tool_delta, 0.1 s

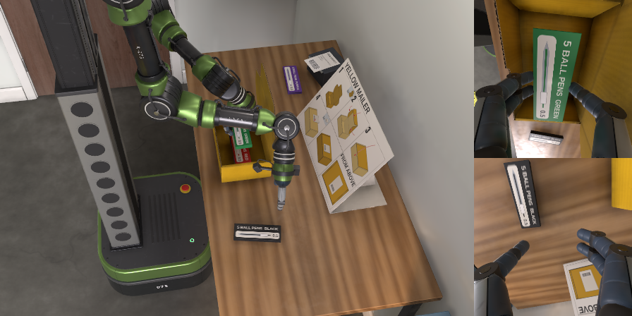R 134 1311 899, 0 100 0, 6 0 100, 71, tips 0 -45 146, 12 43 147, -12 43 147. L 19 1324 1168, 0 100 0, 99 0 15, 49, tips 0 31 145, 12 -35 147, -12 -35 147. Base. Camera 1445, 0 79 62, 100 0 0

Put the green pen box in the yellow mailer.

R500500500500500500501t500500500i500500500m500500500 L501501505500500500486t500490498i500508498m500508498 B500500500
